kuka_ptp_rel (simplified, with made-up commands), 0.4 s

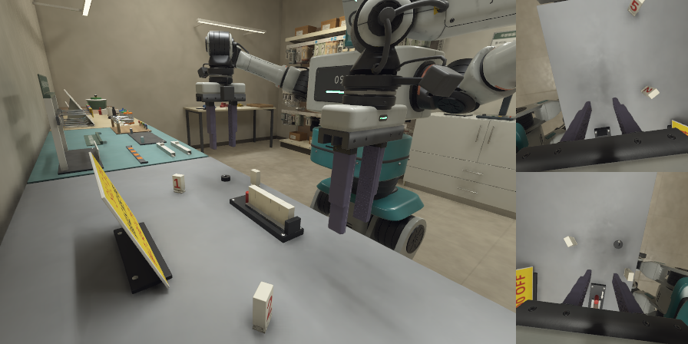R joints 116 41 -105 107 -70 87 -30, 426 -171 149, 0 0 -100, -100 -4 0, 50. L joints 128 54 -125 110 109 -80 141, 425 275 119, 0 0 -100, 100 5 0, 51. Torso joints 339. Base. Camera 729 479 303, -52 -79 -32, -84 54 2

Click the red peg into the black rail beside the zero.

END
